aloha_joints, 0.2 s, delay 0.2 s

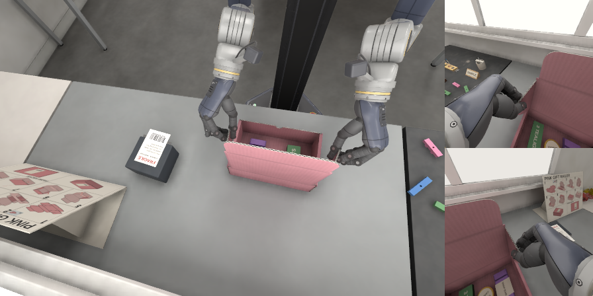R joints -15 5 1 117 -15 -74 66, 499 -132 193, 39 41 -82, 74 -68 1, 0, tips 19 40 123, 19 56 125, 4 49 124, -12 44 119, -27 88 109. L joints 34 8 -55 116 -17 -77 78, 495 121 190, 41 -40 -82, -71 -70 -1, 0, tips 19 -40 124, 21 -55 127, 4 -49 123, -12 -43 120, -28 -49 109. Torso joints 659. Base. Camera 713 -28 682, -34 -21 -92, -28 95 -11
[0.586, 0.142, -0.962, 2.029, -0.303, -1.349, 1.353, 0.00, 0.019, -0.040, 0.124, 0.021, -0.055, 0.127, 0.004, -0.049, 0.123, -0.012, -0.043, 0.120, -0.028, -0.049, 0.109, -0.261, 0.087, 0.020, 2.037, -0.269, -1.296, 1.149, 0.00, 0.019, 0.040, 0.123, 0.019, 0.056, 0.125, 0.004, 0.049, 0.124, -0.012, 0.044, 0.119, -0.027, 0.088, 0.109, 0.659, 0.000, 0.000, 0.000]

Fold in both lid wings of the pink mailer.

[0.572, 0.157, -0.969, 2.021, -0.281, -1.357, 1.359, 0.00, 0.018, -0.070, 0.109, 0.019, -0.030, 0.116, 0.004, -0.047, 0.122, -0.011, -0.044, 0.120, -0.027, -0.049, 0.109, -0.263, 0.087, 0.016, 2.032, -0.246, -1.292, 1.139, 0.00, 0.018, 0.067, 0.109, 0.020, 0.035, 0.116, 0.005, 0.042, 0.121, -0.012, 0.044, 0.119, -0.027, 0.089, 0.109, 0.658, 0.000, 0.000, 0.000]
